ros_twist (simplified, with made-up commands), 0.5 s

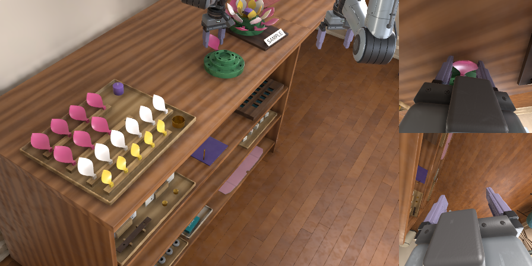R 274 -296 176, 0 0 -100, 0 -100 0, 94. L 503 94 48, 1 1 -100, 30 -95 0, 56. Base. Camera -1084 437 1071, 71 -14 -69, -14 -99 6

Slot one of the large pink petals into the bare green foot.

right_twist: {linear: {x: 0.000, y: 0.000, z: 0.000}, angular: {x: 0.00, y: 0.00, z: 0.00}}
right_gripper: {position: 0.094}
left_twist: {linear: {x: 0.001, y: 0.002, z: -0.007}, angular: {x: -0.01, y: 0.02, z: 0.00}}
left_gripper: {position: 0.067}
cmd_vel: {linear: {x: 0.000, y: 0.000}, angular: {z: 0.000}}
